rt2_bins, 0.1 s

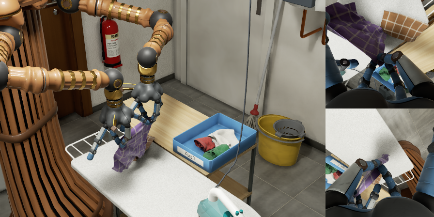R 578 -292 1100, 1 5 -100, -92 40 1, 0, tips 0 -11 179, 146 0 157, 0 6 175, -146 0 157. L 613 -100 1099, -2 -5 -100, -92 39 0, 0, tips 0 4 175, 139 0 161, 2 -14 180, -35 0 179. Base. Camera 1269 -1575 2124, -32 80 -52, 93 36 -2

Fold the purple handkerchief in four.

0 136 127 123 128 128 128 255 128 128 128 128 128 128 128 128 128 128 128 128 136 127 123 128 128 128 255 128 128 128 128 128 128 128 128 128 128 128 128 128 128 128
